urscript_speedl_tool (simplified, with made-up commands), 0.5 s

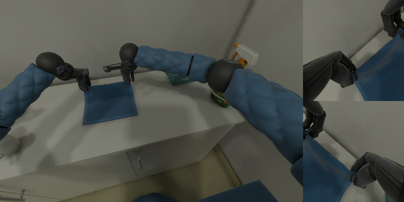R -119 424 491, 1 100 -3, -32 3 95, 0, tips 18 41 122, 24 58 124, 6 57 124, -13 53 121. L -307 424 446, 1 100 -3, 15 -3 -99, 1, tips 17 -40 122, 24 -57 124, 6 -57 124, -13 -54 121. Camera 489, 0 76 65, 100 0 0

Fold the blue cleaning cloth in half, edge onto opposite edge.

right: speedl(in_tool([0.010, -0.135, -0.009, 0.00, 0.00, 0.00]), a=5)
right: rq_move(255)
right: set_thumb([0.000, 0.002, 0.000])
right: set_index([0.000, -0.002, -0.001])
right: set_middle([0.000, -0.002, 0.000])
right: set_ring([0.000, -0.002, 0.000])
left: speedl(in_tool([0.014, 0.141, -0.011, 0.00, 0.00, 0.00]), a=5)
left: rq_move(255)
left: set_thumb([0.002, -0.002, -0.001])
left: set_index([0.000, 0.003, -0.001])
left: set_middle([0.000, 0.005, -0.001])
left: set_ring([0.000, 0.002, 0.000])
